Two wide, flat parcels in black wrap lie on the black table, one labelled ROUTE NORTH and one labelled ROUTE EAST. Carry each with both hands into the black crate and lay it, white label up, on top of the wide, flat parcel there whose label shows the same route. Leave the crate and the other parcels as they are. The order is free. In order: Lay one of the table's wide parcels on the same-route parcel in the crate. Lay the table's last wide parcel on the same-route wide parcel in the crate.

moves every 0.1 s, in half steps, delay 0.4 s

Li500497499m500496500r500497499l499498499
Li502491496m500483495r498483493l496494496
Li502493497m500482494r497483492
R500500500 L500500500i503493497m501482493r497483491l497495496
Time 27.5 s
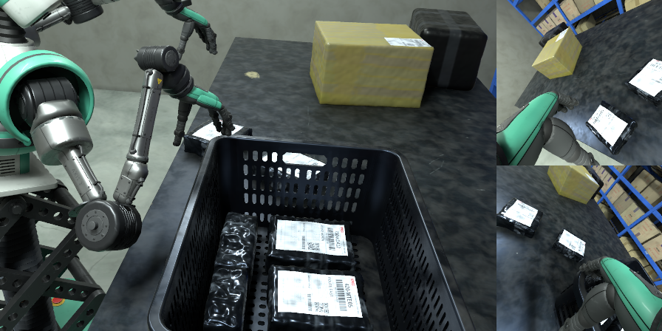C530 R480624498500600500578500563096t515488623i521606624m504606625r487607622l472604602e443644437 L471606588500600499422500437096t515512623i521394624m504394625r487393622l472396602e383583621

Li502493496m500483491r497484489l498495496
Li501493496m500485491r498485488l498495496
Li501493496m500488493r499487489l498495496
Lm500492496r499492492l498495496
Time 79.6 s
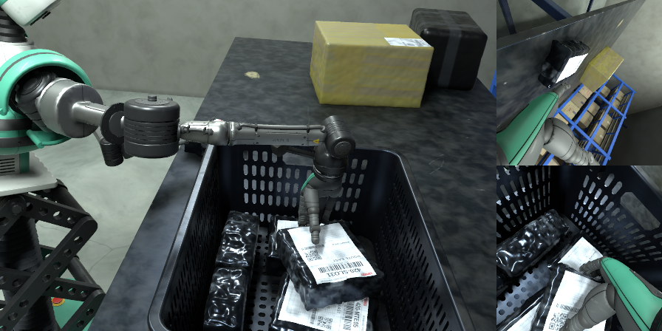C530 R541652449498589455497545589096t515487623i521606624m504607625r487609621l472604603e465594443 L461641566565431532453431446096t515512623i527357597m504346602r482355597l465382592e375653603

R501484503499504497500m500501500
R500458511
R500438513
R500454511r500501500
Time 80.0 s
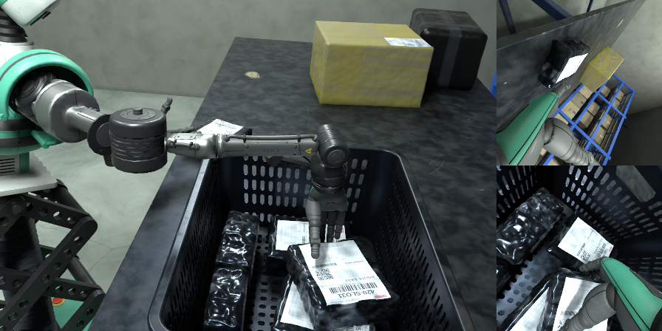C530 R542653439498587452517548586096t515488623i521606624m504606625r487608621l472604603e460597437 L461641566565431532453431446096t515512623i527357597m504346602r482355597l465382592e375653603

R499484504
R500498500
hold
hold
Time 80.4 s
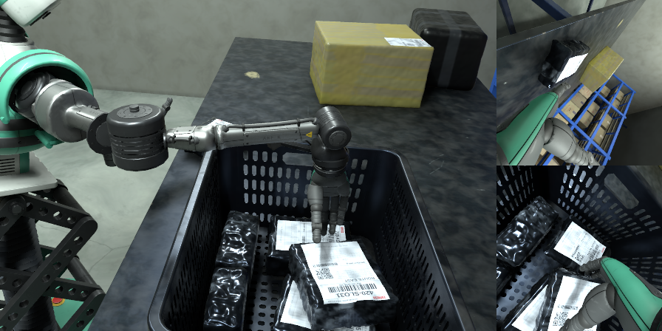C530 R542643441499587451518548586096t515487623i521606624m504606625r487606622l472604603e460596437 L461641566565431532453431446096t515512623i527357597m504346602r482355597l465382592e375653603

hold
hold
R526512505499484491500
R550526508498470482500
R557540506498468478500
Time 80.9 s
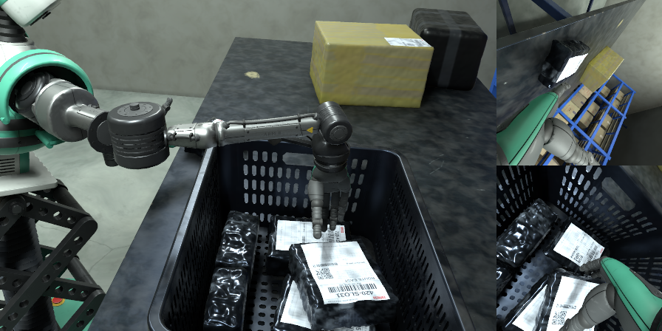C530 R542643441498587451518548586096t515487623i521606624m504606625r487607622l472604603e460595437 L461641566565431532453431446096t515512623i527357597m504346602r482355597l465382592e375653603

R551546500499470480500
R532536488500482487500
R511520481
R497508473501504498500
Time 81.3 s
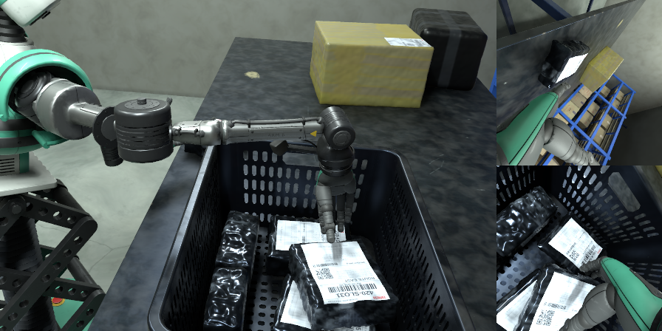C530 R550646442512586451510548587096t515487623i521606624m504606625r487607622l472604603e462594440 L461641566565431532453430446096t515512623i527357597m504346602r482355597l465382592e375653603

R491502473500506500500
R494502483m500499501r501499500
R498500493500502500500
Rm500498501
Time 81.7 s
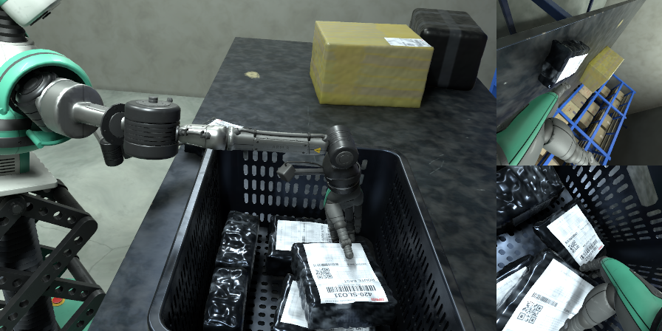C530 R556653440524585453504547588096t515487623i521606624m504607625r487607621l472604603e465595443 L461641566565431532453430446096t515512623i527357597m504346602r482355597l465382592e375653603

R498500499
R498500499m500498500
Rr500498501
hold
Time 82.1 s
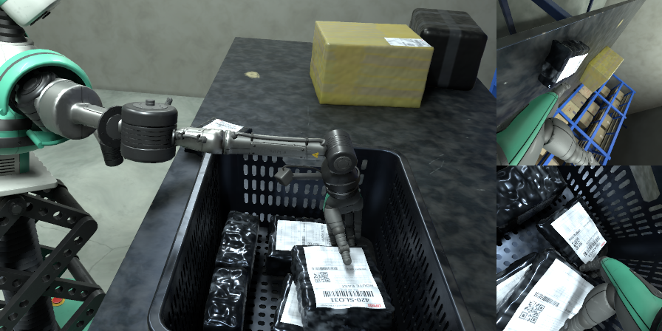C530 R555653437522585453507547588096t515487623i521606624m504607625r487608621l472604603e464596441 L461641566565431532453431446096t515512623i527357597m504346602r482355597l465382592e375653603

hold
R500498500
hold
R500498500
Rm501498500
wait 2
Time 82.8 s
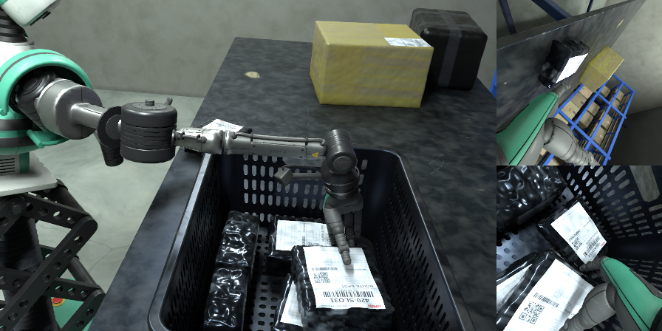C530 R555653437522585453507547588096t515487623i521606624m504606625r487607622l472604603e464596441 L461641566565431532453430446096t515512623i527357597m504346602r482355597l465382592e375653603

Rm500499500
hold
hold
Rr501500500
hold
hold
Rm500500501
hold
Rr499500500
hold
Rm499499500
hold
hold
Rm500499499
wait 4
Rm501499501
hold
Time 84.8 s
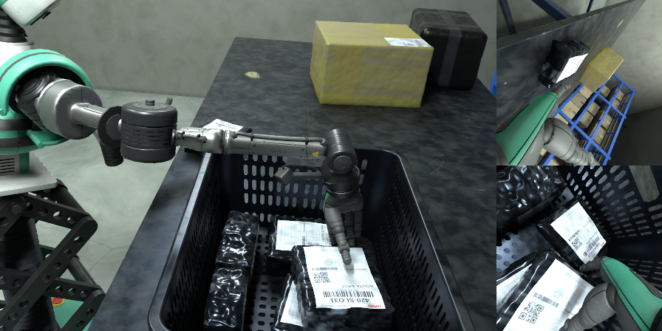C530 R555653437522585453507547588096t515487623i521606624m504607626r487607621l472604603e464595441 L461641566565431532453430446096t515512623i527357597m504346602r482355597l465382592e375653603

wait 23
Rm499500500
hold
hold
Rm500499500
hold
Rm501499500
hold
hold
hold
hold
hold
hold
hold
Rr501499500
hold
hold
hold
hold
hold
hold
hold
Rr499500500
hold
hold
hold
hold
hold
hold
hold
hold
hold
hold
hold
hold
hold
hold
hold
hold
hold
hold
hold
hold
hold
Rm500499501
hold
hold
Rm500499500
hold
hold
hold
hold
hold
hold
hold
hold
hold
Rm501499499
hold
hold
hold
hold
Rm500499501
hold
Rm499499501
hold
hold
hold
hold
hold
hold
R496500488500504500500
R491498479500508500500
R492486488r501499500
R493474506m501499500
R486460525504502500500
R475450538513506499500
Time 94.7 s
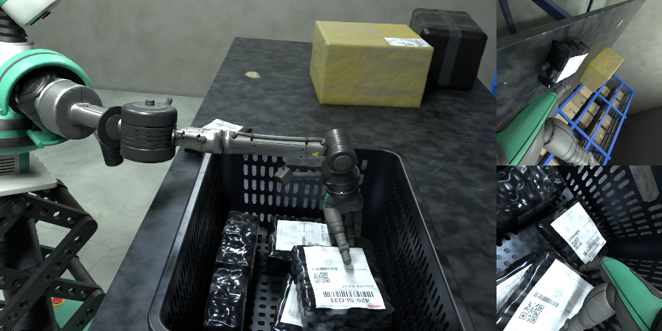C530 R555653437522585453508547588096t515487623i521606624m504607625r487607621l472604603e463596441 L461641566565431532453430446096t515512623i527357597m504346602r482355597l465382592e375653603

R461436554524506494500m500501500
R451424567530506488500
R446420576536508484500
R445422580539508480500e455562466
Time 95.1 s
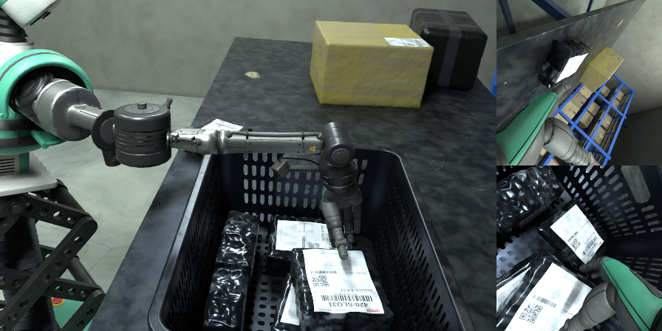C530 R553648437521586453510546588096t515487623i521606624m504606625r488607621l472604603e461596438 L461641566565431532453431446096t515512623i527357597m504346602r482355597l465382592e375653603

R445428584540506479500
R446436587543506477500
R448440594545506476500
R447448598545506476500
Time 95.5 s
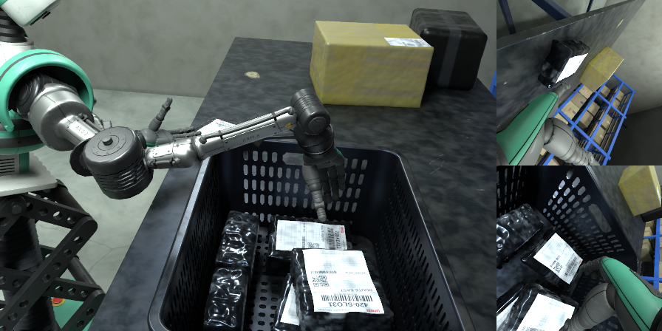C530 R543633451526592471518525595096t515487623i521606624m504606625r488607621l472604603e452607428 L461641566565431532453431446096t515512623i527357597m504346602r482355597l465382592e375653603

R447454602544504478500
R450462605544504480500
R453472608543504482500e471544504
R454480611542504484500e473536505
